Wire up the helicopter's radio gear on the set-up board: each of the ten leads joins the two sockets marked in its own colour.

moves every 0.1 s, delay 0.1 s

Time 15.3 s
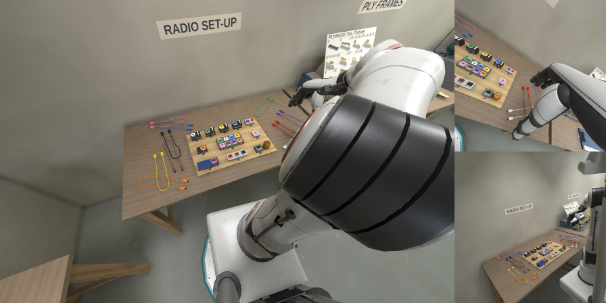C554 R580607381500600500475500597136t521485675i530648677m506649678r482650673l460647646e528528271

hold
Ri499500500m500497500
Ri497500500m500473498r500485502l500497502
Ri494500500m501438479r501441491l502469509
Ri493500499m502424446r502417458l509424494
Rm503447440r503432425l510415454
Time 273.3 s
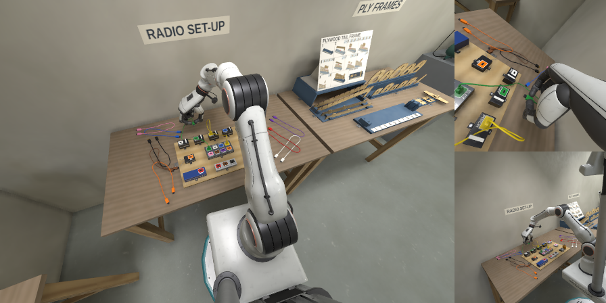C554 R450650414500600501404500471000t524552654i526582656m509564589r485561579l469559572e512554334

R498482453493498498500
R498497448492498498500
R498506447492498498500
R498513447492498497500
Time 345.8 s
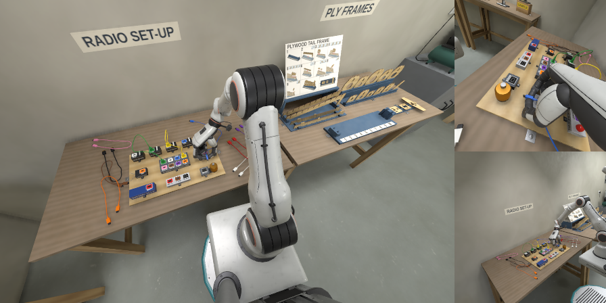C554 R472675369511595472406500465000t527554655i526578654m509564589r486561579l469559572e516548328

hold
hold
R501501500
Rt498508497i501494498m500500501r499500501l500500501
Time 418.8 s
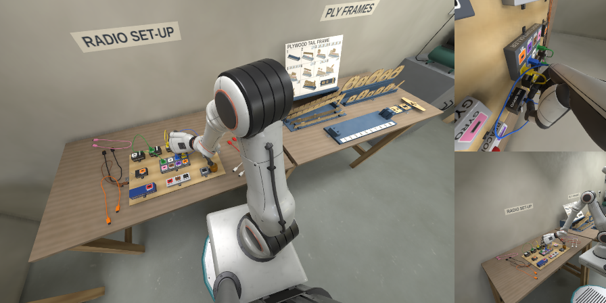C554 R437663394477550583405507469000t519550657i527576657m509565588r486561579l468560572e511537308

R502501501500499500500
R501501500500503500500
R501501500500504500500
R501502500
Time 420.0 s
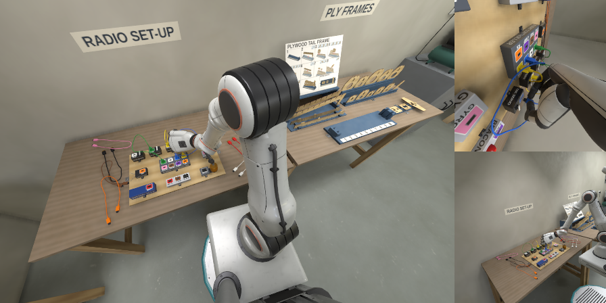C554 R437660394477550583405507470000t519550658i527576657m509565588r486561579l468560572e512536305

R503477498499500500500t507517491i502489494m500500499r500501499
R505478497496501499500m500500501l501500500
R507479496493500498500t507518490i502488493r500499501l501499501
R508483495492500498500
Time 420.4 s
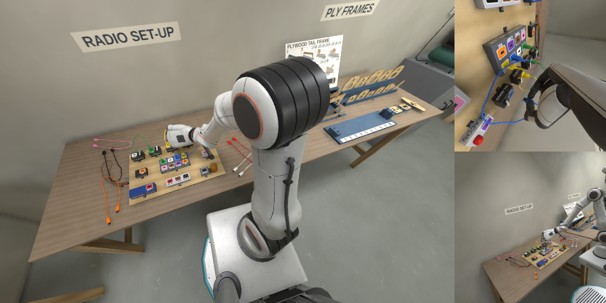C554 R438650393478555580405507469000t520550658i526576657m509565588r486562578l468560571e519531295

R509487496492500498500t506521489i503486492m500499501
R508490495492500498500t506520489
R509491495492501498500
R509491495492501498500
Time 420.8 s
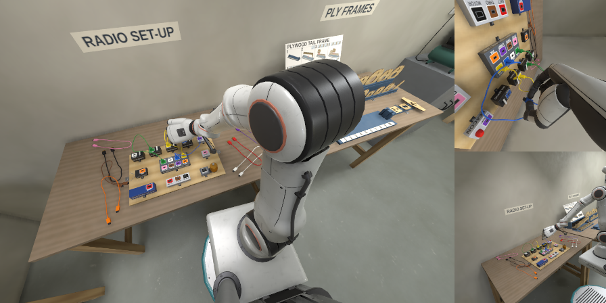C554 R441646391480564574405506469000t522550658i528575657m509564589r486561579l468560572e522530291

R509492495492500498500i501486492
R510494494491500497500t505523487i501484490
R511494494491500497500t505520489i501486492
R512494493490500497500t505523487i502484490
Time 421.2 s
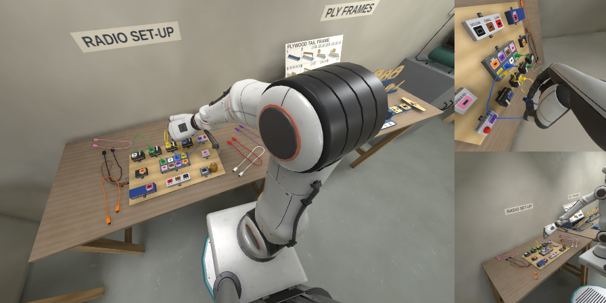C554 R446643388483574564405506468000t521550658i528575657m509564589r486561579l468560572e525529287

R513495491489500497500t506525486i503482489
R514495491487500497500t506528484i504480488
R516496490485500496500t507530482i505478486
R519497488483501495500
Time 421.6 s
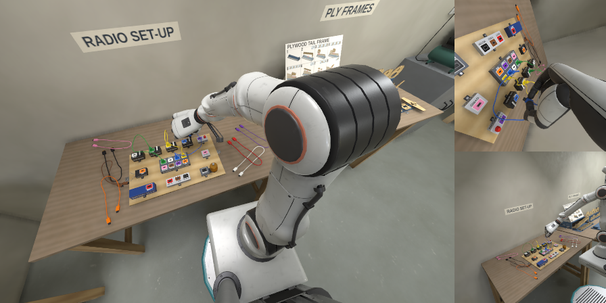C554 R452642383486586549406504466000t521550658i527575657m509564589r486561579l468560572e526529286

R523499486480501494500
R526504484477500493500
R527510483475500493500
R527521483475500493500
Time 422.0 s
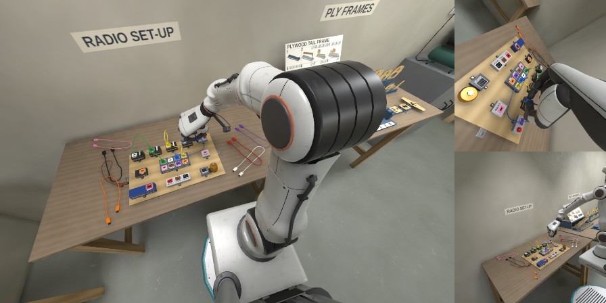C554 R462643376494597524406503466000t521550658i526575656m509564589r486561579l468560572e526529290

R525531485476500493500
R518540489482500495500
R511544492490500497500
R505537495496500499500
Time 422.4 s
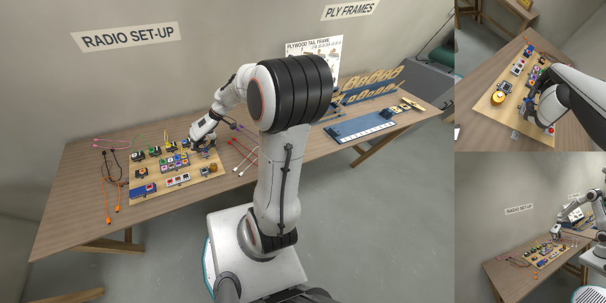C554 R472661368503600493406500465000t521550658i526575656m509564589r486561579l468560572e522536309

R502525497
R501512498t506529482
R501502499
R501499499t505528483i504479487
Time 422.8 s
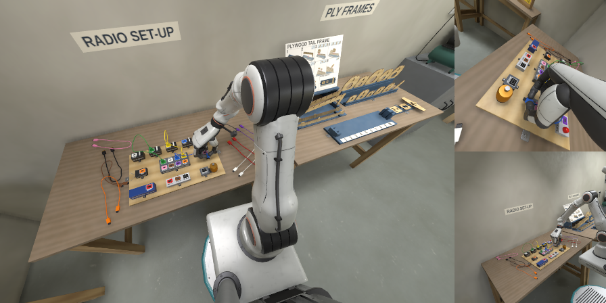C554 R473668368503600492406500466000t521550658i526575656m509564589r486561579l468560572e521538313

Rt504524486i503483490m500501499r499501499
R500500500499500499500t503519489i502487493m500501497r499502498l500501499
R500503501495500498500t502515492i500491496m500501497
R500508502491499497500t503512493i501494497m500500499r500500499
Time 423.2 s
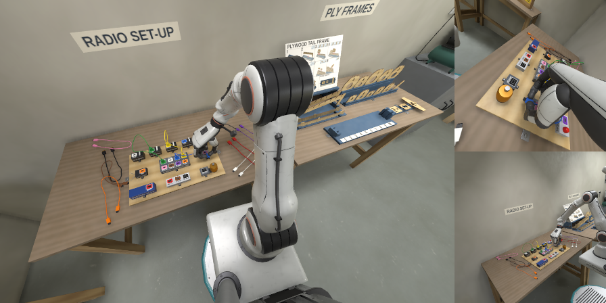C554 R473669368504599489406500466000t520550658i526576657m509565586r485563578l468560571e520539316

R500509503489500496500t502510494i501494497m500500502r500499500
R500507501489500496500r500499501l501499501
R500506500493500497500
R500509501i501494498m500499501
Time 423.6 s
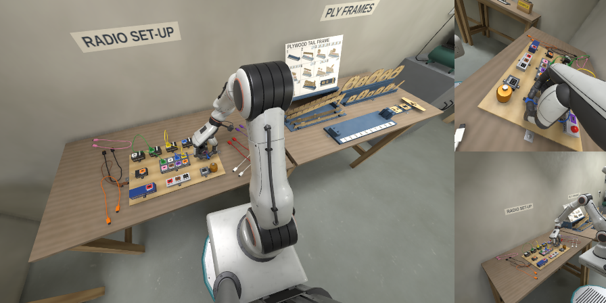C554 R473671368509597476406500465000t521549657i526576656m509565588r485561578l468560571e518544323

R500508501
R500506502
R499506502t503512495l501500501
R499507501
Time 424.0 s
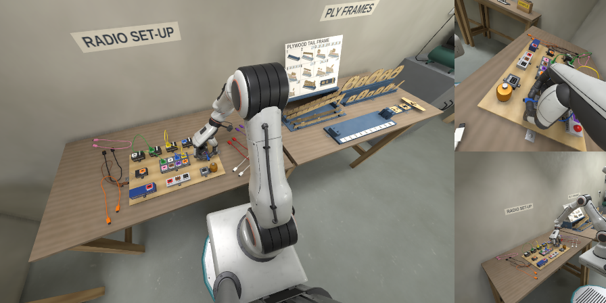C554 R472673368510596475406501465000t523549656i526577657m509564588r485561579l468560572e517545326

R500508501
hold
R500508500
hold
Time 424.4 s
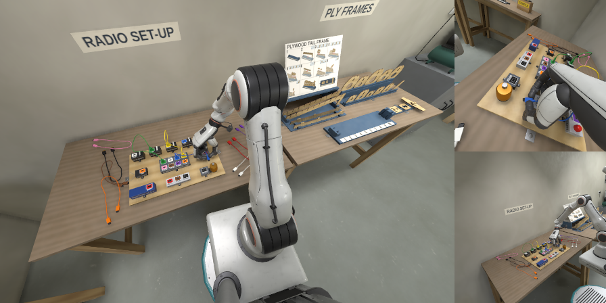C554 R472673369510596475406501465000t524549656i526577657m509564588r485561579l468560572e517546326

Rt501511497
hold
Ri501493498
R501506501t501509497i500496499m500499504r500499502l501499502
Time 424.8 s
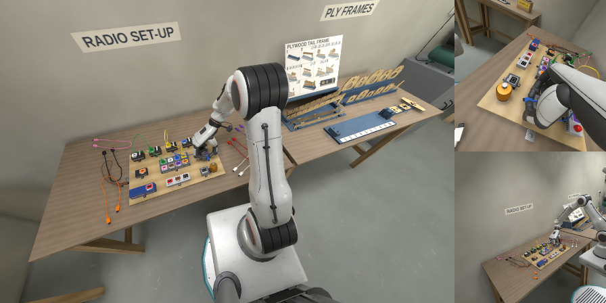C554 R472673368510596475406501465000t524549656i526577656m509564588r485561579l468560572e517545326

R502504501t501504498i500502500m500497510r500498505l501497507
R502505502t500501499i499506500m500497512r500496511l502496509
Rt500500499i499506500m499500511r500498507l501498509
R501504501t499499500
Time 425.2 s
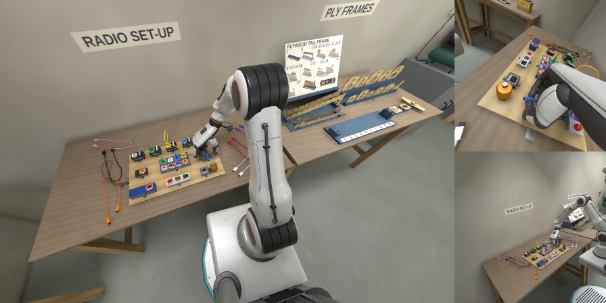C554 R473674369510596475406501465000t525550655i525583657m509561601r486558589l470555581e517546326

R501502501t499498500i500502500m500500504r500500503
Rm500501504l501500502
Rr500500503
Rr500500502
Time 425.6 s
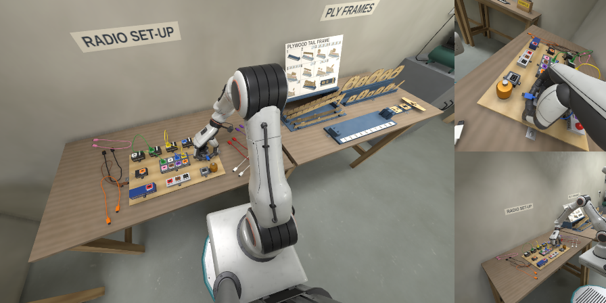C554 R473675369510596474406501465003t525550654i525585657m509561606r486558591l470556584e517546327

Rr500499502
Rt498499500i499499500
R500499500500500501500
R501498500496498503500t499501500i500498499m500500499l500500499
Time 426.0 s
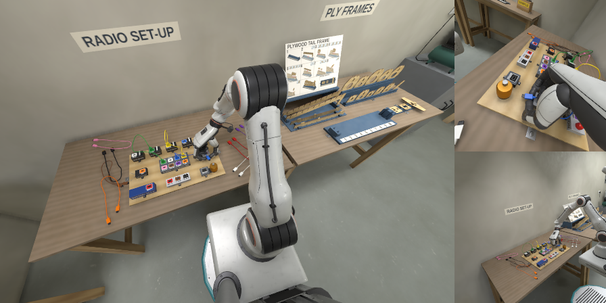C554 R473675369510596474406500465003t525549654i525585657m509562607r486557594l470556585e517546327

R501498500492496505500t500504499i501496498m500499495r500501497l500500497
R501498501490494505500t500501500i500499500m500500499r500501500l501500500
R501497500490494505500r500500501l500500501
R501497499490495505500t499499500
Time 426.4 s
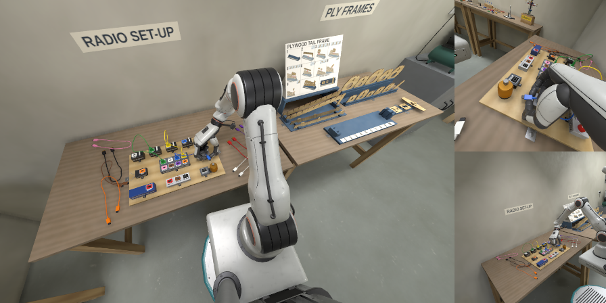C554 R473674368506593464409490459002t525550655i525584656m509562604r486557593l470556584e517551332

R501498499491495505500
R501499500494497503500t499500500
Rl501500500
Rt498500500
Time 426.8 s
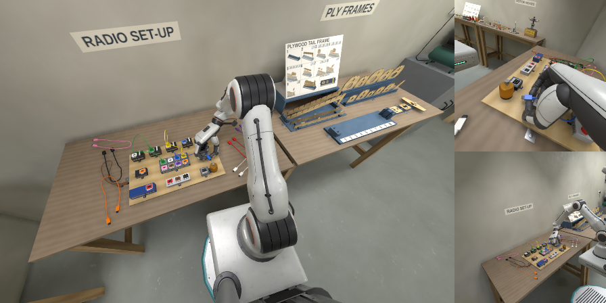C554 R474673367503589455412481456003t525549655i525585657m509562605r486557594l469556585e516558339

R501499499
hold
hold
Rt499498500i500502500
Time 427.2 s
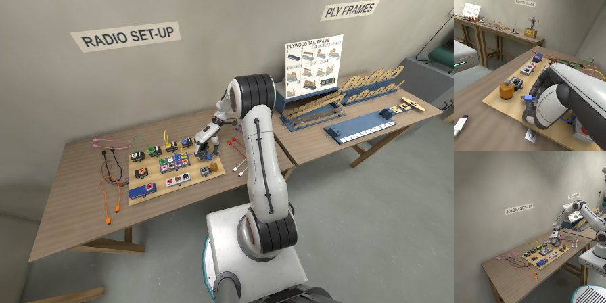C554 R474673367503589455412481456003t524549655i525585657m509562605r486557594l470556585e516557339

hold
Rt499497500
hold
hold
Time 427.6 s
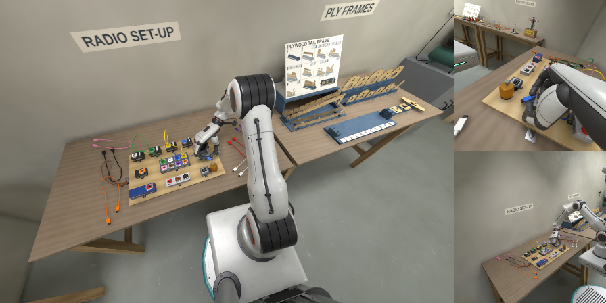C554 R474673367503589455412481456006t524547655i525586657m509562605r486557594l470556585e516557339

hold
hold
Rt500500499
R499499499
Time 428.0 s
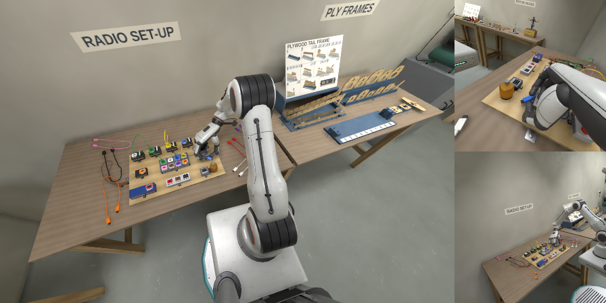C554 R474673367503589455412481456007t524546655i525586657m509562605r486557594l470556585e516558339

hold
Rt501500500
Rt501501500
hold
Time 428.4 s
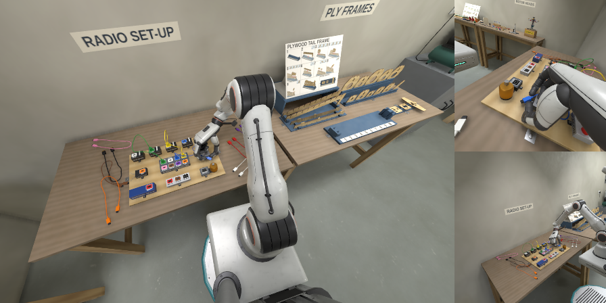C554 R473673367503589455412481456008t525545655i525586657m509562605r486557594l470556585e516558339

Rt500502500
hold
R501499499501497499500t499502500
R500499499503492497500
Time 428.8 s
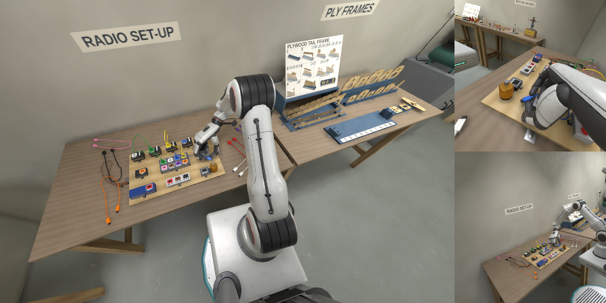C554 R473673367505589455413482454006t525546655i525586657m509562605r486557594l470556585e516558339

R500499498505489495500
R500499497506488494500
R500498498506487494500t499502499
R500498498506487495500
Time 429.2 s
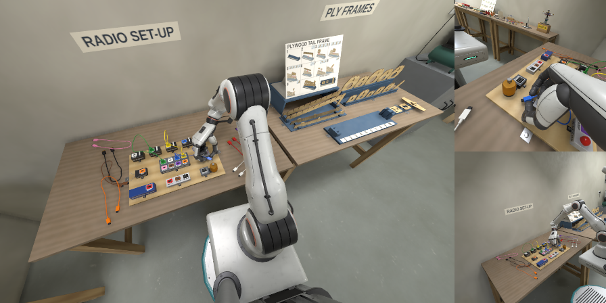C554 R474674367517591463420491441006t525546655i525586657m509562605r486557594l470556585e513557337

R500498498506487495500
R500498498506487494500
R500498499506487494500
R500498499506487494500
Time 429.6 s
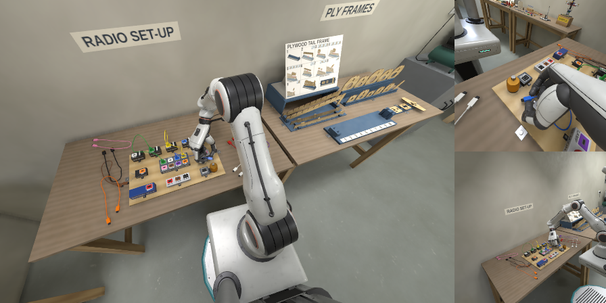C554 R475674367531592475433503426006t525547655i525586657m509562605r486557594l470556585e508555334

R500498499506487494500
R500498498506487494500t498501499
R500498498504490496500t498500499
R500498499502495498500
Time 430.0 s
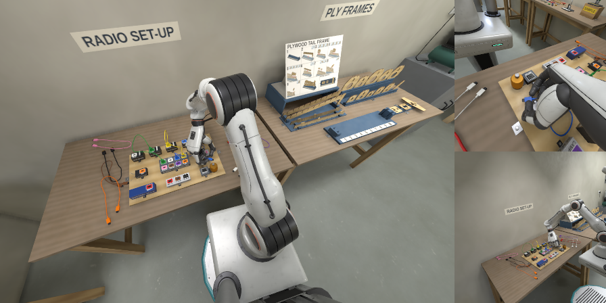C554 R476673368542590491450515415005t525548654i525586657m509562605r486557594l470556585e502553330

hold
hold
Rt498499500
R501500499498498501500
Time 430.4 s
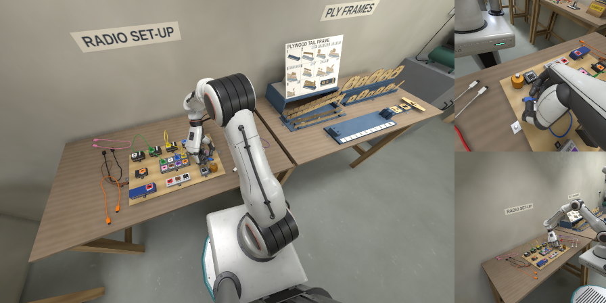C554 R476673368543590492451516415005t524548654i525586657m509562605r486557594l470556585e502553329

R502500499494495503500t498499501
R502500499492493504500t498499501
R502501499491492505500
R502503499492493504500
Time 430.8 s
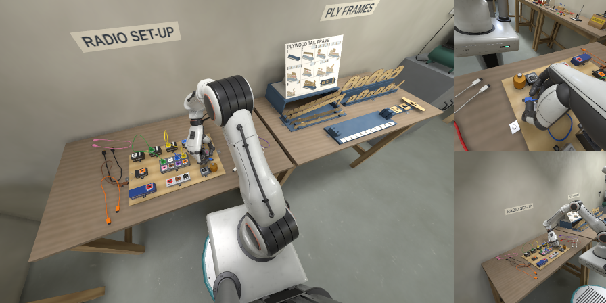C554 R476672367539591487459505409006t525547654i525586657m509562605r486557594l470556585e501556333

R502507499t498499502
R501510498498499500500
R501511497
R500510498t495497504
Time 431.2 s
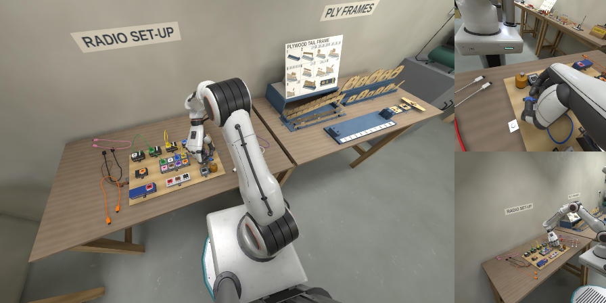C554 R477674367538592485462501408005t527548654i525586657m509562605r486557594l470556585e500558334

R499506499t495498502
Rt495499501
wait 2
Rt494499500
R500501499
hold
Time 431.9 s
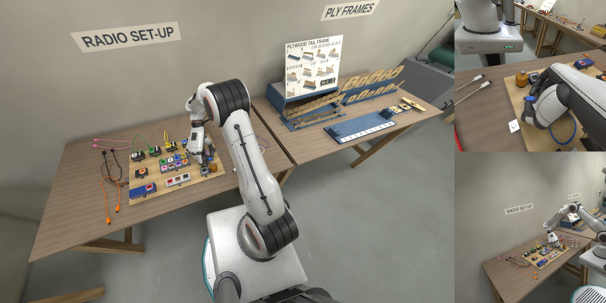C554 R477676367538591485461501408007t525546655i525586657m509562605r486557594l470556585e500559335

R499501499t494500500
hold
Rt494500500
Rt497503500i500497500
Rt499505500i500495500
Ri500495500
Ri501495500
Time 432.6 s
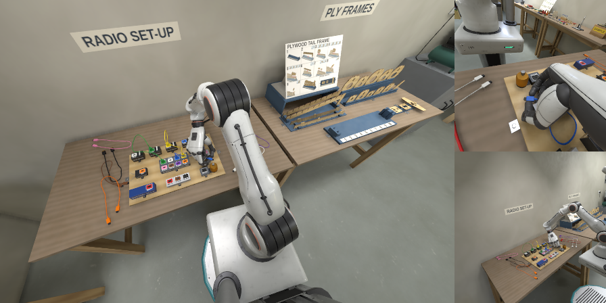C554 R477676367538591485461501408005t525547655i525584657m509562605r486557594l470556585e500559335

Rt498504499i500499499
Rt498501499i500498499
Rt499503498i501497498m500500498r500500497l500500498
Rt499506497i501494497m500499495r500500496l501500496
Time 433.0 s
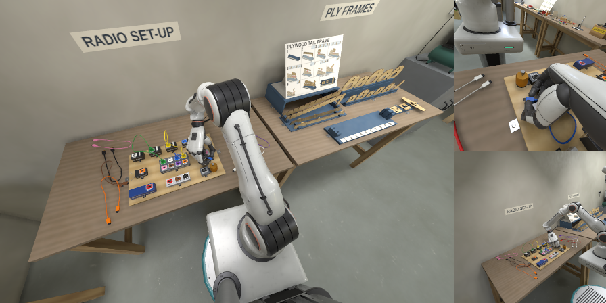C554 R477676367538591485461500408003t526548655i526582657m509562605r486557594l470556585e500559335

Rr500500496
Rt498507497m500500495r500500496l501501496
Ri500497499m500500495r500500496l501501496
Rr500501496
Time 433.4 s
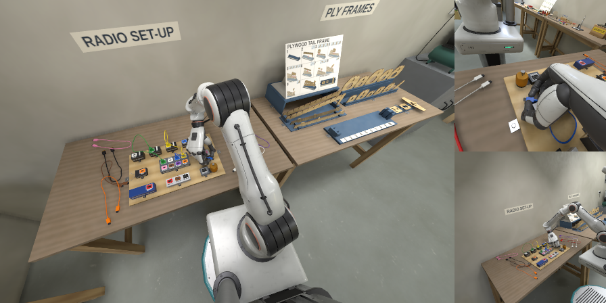C554 R477676367538591485461500408001t527548655i526579655m509561600r486557589l470556580e500559335

Rm500500496r500501496l500501497
Ri501496499m500500496r500501496l500501497
R500498498500501500500
R501496498500503501500m500501496r499501497l500501497
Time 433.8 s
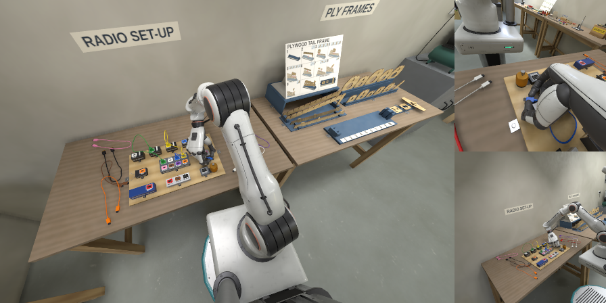C554 R477676367538591484461500408001t526548655i526579656m509561593r486558583l470558575e501559335

R501494498502509502500t499508497r499501497
R500492498503514502500
R499491498503516503500t500508497i500495498m500502498r500502499l500501499
R498492499503516503500
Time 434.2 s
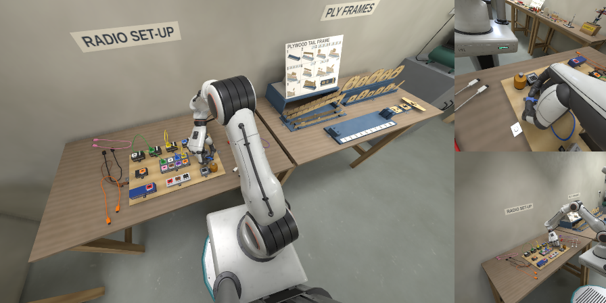C554 R477673366533593482447502415000t525550654i526579657m509563590r486558580l469559573e506554332

R498493500504517503500t501505498r500502499
R497495500504517504500i501496498r499502499
R497496500503517504500
R498497501503516504500t501504498i501495498
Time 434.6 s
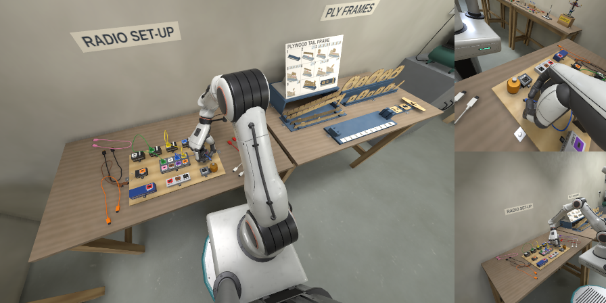C554 R474671366523595479427503432000t525553654i526577656m509564588r486561579l469560572e511549328

R499499501504517504500t501504499
R499500501504517504500
R500501501504518504500t501505498
R500501500504517503500t500506498i501495498
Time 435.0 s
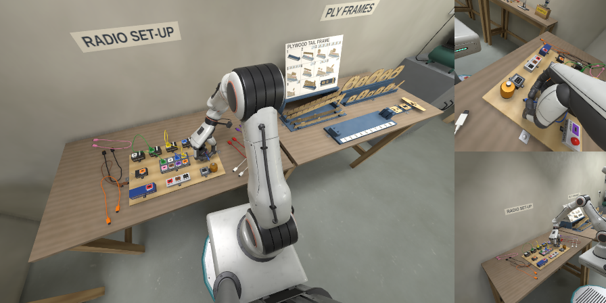C554 R473671367512597479412501453000t525553654i527577656m509564588r485561579l469560572e517544324

R501501499503511502500
hold
hold
hold
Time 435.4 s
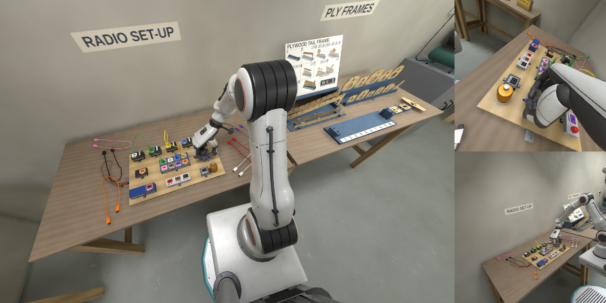C554 R472672367507598481406500466000t525553654i527577657m509564588r485561579l469560572e519542321

hold
hold
hold
hold
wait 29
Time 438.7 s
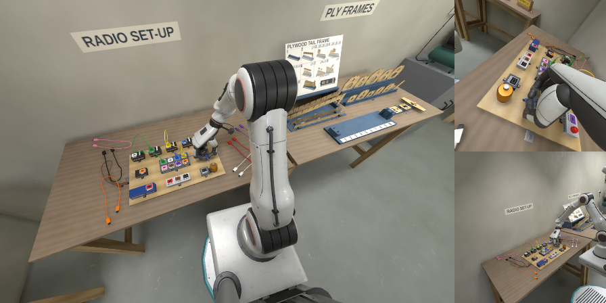C554 R472672367507598481406500465000t525553654i527577657m509564588r485561579l469560572e519542321

hold
hold
hold
hold
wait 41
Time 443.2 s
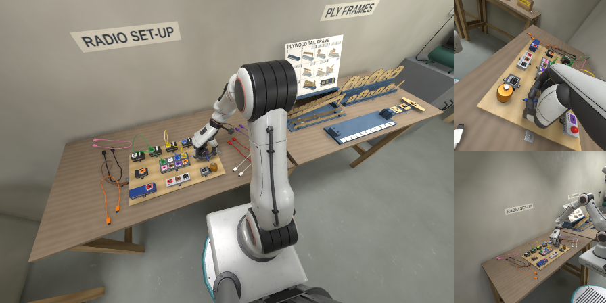C554 R472672367507598481406500465000t525553654i527577657m509564588r485561579l469560572e519542321

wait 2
R500501501
R500503501
R500504501
R500505501
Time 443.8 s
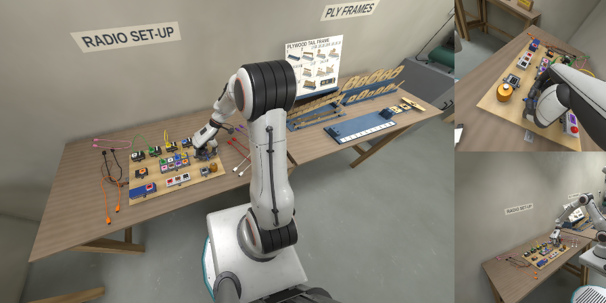C554 R472672368507598481406500465000t526553654i527577657m509564588r485561579l469560572e518543322

hold
hold
hold
R500504501m500499502r500500501l501499501
R500506502t499503500i500498499m500498507r500499502l501499502
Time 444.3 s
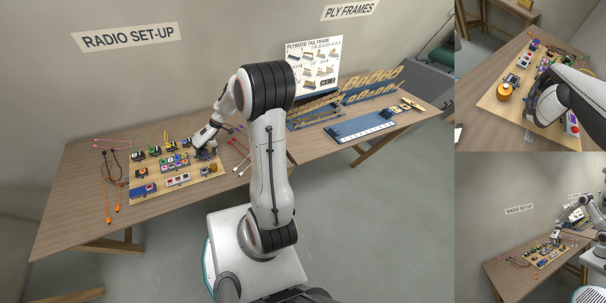C554 R472673368507598481406500465000t526553654i527577656m509564589r485561580l469559572e518543322

R500507502t498500501i499502500m500498512r500498507l501498506
R500506502t498499501i499503500m499501511r500498508l501498507
R500504501i499503500m499500510
Rm500499505
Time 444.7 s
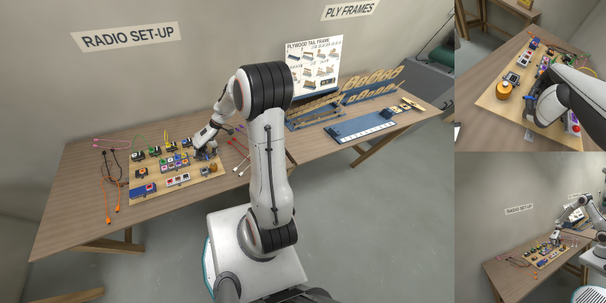C554 R472675369507598481406500465000t526553654i526581657m509563602r486559588l469557580e518544323

Rt498499501m500500504r500500503l500500502
Rt497499501m500500503l500500502
Rr500500503l500500502
Rt497500500l501500502
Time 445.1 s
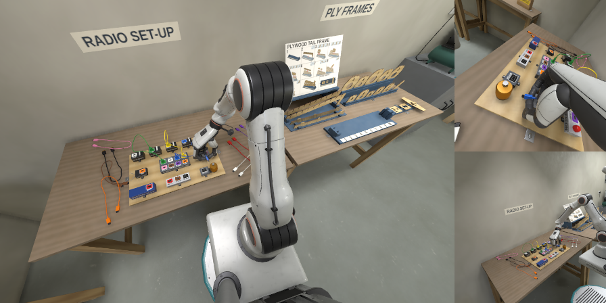C554 R472675368507598481406501466000t526552655i526582657m509561606r486559591l469557582e518544323

Rt497500500i500499500m500501501r500499502
Rt496500500l501499501
Rr500499501l501499501
R500500501498499500500m499501500r500499501
